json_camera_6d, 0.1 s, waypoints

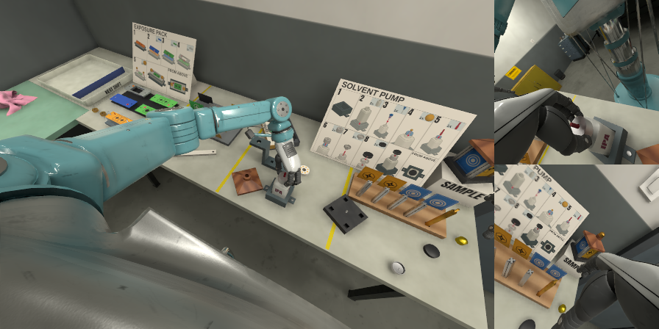R 603 127 494, 0 59 81, 63 -63 46, 96, tips 15 -12 123, 21 106 124, 4 106 125. L 122 41 656, 1 59 81, -52 -69 51, 31, tips 17 -23 124, 24 -69 125, 6 -69 125. Base. Camera 677, 0 -59 -81
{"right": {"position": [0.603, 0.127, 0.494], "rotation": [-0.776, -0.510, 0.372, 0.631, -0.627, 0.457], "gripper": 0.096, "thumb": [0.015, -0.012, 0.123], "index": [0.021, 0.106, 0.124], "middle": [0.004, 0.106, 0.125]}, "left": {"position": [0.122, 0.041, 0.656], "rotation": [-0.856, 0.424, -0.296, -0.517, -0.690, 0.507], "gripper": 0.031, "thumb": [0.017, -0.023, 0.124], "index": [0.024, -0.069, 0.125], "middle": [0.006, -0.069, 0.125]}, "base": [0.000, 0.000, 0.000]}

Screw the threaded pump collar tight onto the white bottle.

{"right": {"position": [0.603, 0.127, 0.494], "rotation": [-0.776, -0.511, 0.370, 0.631, -0.625, 0.460], "gripper": 0.096, "thumb": [0.015, -0.012, 0.123], "index": [0.021, 0.106, 0.124], "middle": [0.004, 0.106, 0.125]}, "left": {"position": [0.122, 0.041, 0.656], "rotation": [-0.909, 0.338, -0.244, -0.417, -0.735, 0.535], "gripper": 0.032, "thumb": [0.016, -0.022, 0.124], "index": [0.024, -0.071, 0.125], "middle": [0.006, -0.070, 0.125]}, "base": [0.000, 0.000, 0.000]}
